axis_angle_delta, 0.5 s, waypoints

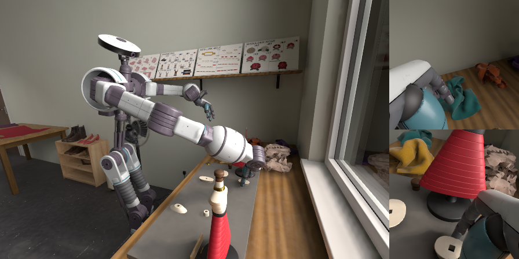R 775 -184 839, -27 13 -95, 47 88 -1, 22, tips 22 27 153, 23 83 155, 9 56 78. L 572 244 1123, 38 -9 -92, -24 -97 0, 43, tips 22 -14 153, 22 -101 155, 9 -54 93. Base. Camera 639 -1113 1378, -14 96 -25, 99 14 -4

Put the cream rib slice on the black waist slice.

right position: 1.1 0.9 7.4; rotation: 0.20 0.04 0.98 2.2; gripper: 0.7; thumb: 0.0 0.6 -0.1; index: 0.1 -0.2 -0.1; middle: 0.0 0.0 0.3
left position: 0.0 0.0 0.0; gripper: 4.3; thumb: 0.0 0.0 0.0; index: 0.0 0.0 0.0; middle: 0.0 0.0 0.0
base: 0.0 0.0 0.0
